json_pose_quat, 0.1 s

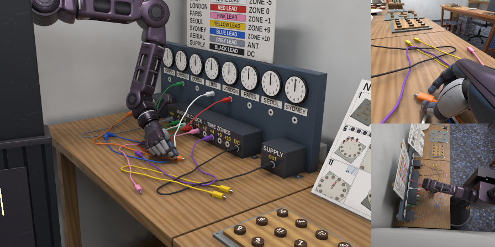R -134 -468 18, -30 -55 -78, -88 48 0, 6, tips 13 26 103, 13 53 104, 5 36 62, -8 34 55, -18 33 50. Base. Camera -1236 -51 492, 88 -36 -31, -38 -93 0
{"arm": {"position": [-0.134, -0.468, 0.018], "rotation": [0.286, 0.479, -0.812, 0.169], "gripper": 0.006, "thumb": [0.013, 0.026, 0.103], "index": [0.013, 0.053, 0.104], "middle": [0.005, 0.036, 0.062], "ring": [-0.008, 0.034, 0.055], "little": [-0.018, 0.033, 0.050]}, "base": [0.000, 0.000, 0.000]}

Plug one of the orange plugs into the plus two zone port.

{"arm": {"position": [-0.133, -0.468, 0.013], "gripper": 0.011, "thumb": [0.013, 0.022, 0.104], "index": [0.013, 0.057, 0.105], "ring": [-0.008, 0.034, 0.056]}}
